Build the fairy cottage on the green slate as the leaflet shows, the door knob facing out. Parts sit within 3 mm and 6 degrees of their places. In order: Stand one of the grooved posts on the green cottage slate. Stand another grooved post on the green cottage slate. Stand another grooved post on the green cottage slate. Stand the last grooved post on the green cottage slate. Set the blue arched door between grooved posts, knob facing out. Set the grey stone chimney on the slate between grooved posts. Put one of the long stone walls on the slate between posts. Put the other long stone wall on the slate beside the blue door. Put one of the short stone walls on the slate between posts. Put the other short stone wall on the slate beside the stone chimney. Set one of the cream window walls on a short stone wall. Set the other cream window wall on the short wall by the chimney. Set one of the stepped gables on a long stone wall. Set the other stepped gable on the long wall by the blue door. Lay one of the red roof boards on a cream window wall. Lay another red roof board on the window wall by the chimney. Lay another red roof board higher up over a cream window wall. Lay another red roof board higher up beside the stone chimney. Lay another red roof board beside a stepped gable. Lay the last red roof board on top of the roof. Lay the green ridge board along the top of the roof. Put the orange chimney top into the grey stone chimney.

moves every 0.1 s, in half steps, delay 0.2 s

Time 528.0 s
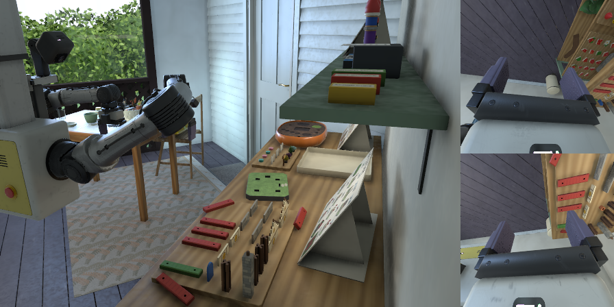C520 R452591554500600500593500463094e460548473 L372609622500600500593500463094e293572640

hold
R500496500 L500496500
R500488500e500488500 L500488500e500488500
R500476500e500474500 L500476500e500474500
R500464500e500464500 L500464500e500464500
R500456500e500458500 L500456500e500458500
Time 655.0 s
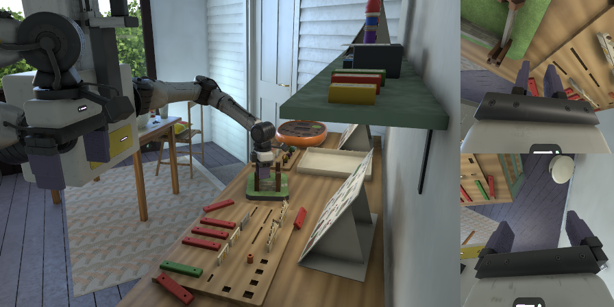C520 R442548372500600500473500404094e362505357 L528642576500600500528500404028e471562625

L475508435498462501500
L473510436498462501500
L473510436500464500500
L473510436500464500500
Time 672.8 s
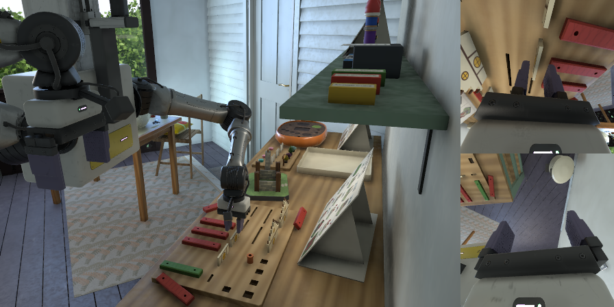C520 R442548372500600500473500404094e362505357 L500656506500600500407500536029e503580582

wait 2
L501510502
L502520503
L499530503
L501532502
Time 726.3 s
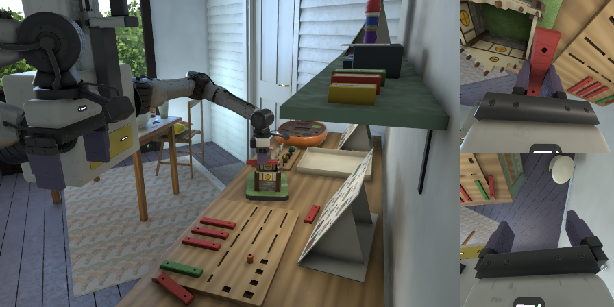C520 R442548372500600500473500404094e362505357 L534631595500600500492500400027e464557630

L509524506e513498494
L502518499
L500508500
L498504501
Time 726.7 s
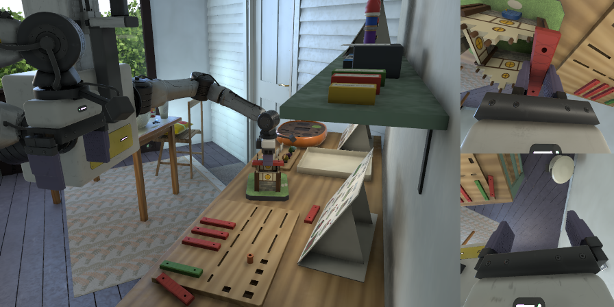C520 R442548372500600500473500404094e362506357 L536635596500600500490500401027e467558628

hold
hold
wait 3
L499504498
L499508498
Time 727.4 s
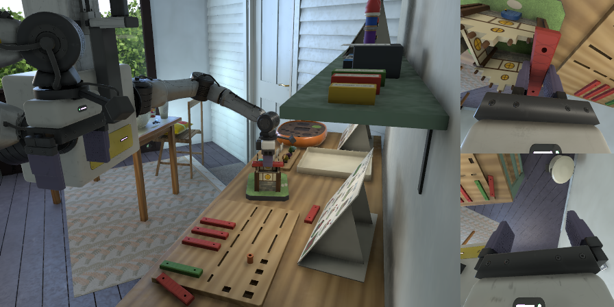C520 R442548372500600500473500404094e362505357 L536635596500600500490500401027e467558628

L499510498500502500500
L500510500
L501510502
L501508502
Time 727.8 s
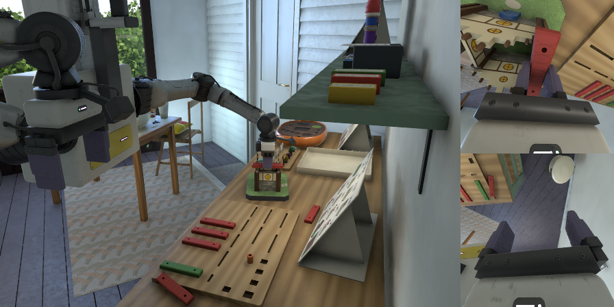C520 R442548372500600500473500404094e362505357 L535637596500600500489500401027e467558628

L501508502
L500510500
L500510500
L500508500
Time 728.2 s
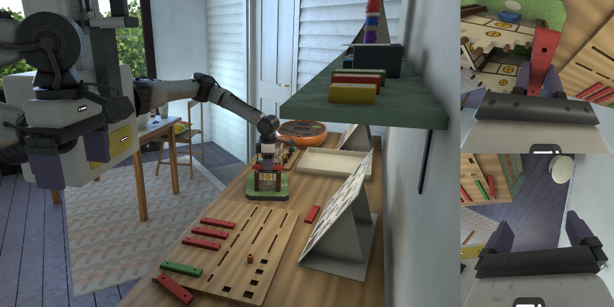C520 R442548372500600500473500404094e362505357 L536639597500600500489500401027e468559627

L500508500
L500506500
hold
hold
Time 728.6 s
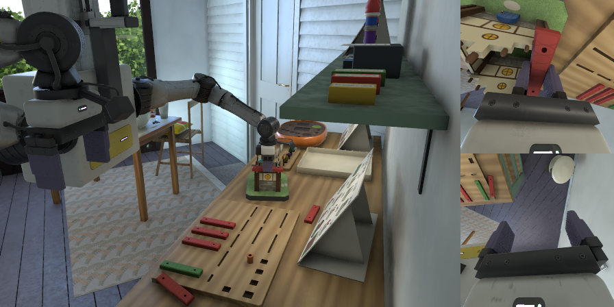C520 R442548372500600500473500404094e362505357 L536641597500600500489500401027e468559627

L500500500500500500511
hold
hold
hold
hold
